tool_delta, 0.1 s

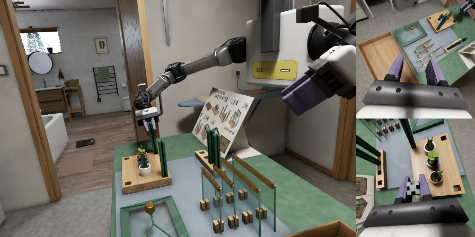R -140 288 896, 24 64 -73, -97 9 -24, 19. L 197 88 384, -71 64 29, 38 1 92, 53. Camera 450, -2 26 96, 100 9 0

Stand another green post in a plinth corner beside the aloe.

R489492498495508493481 L500499500500500500500
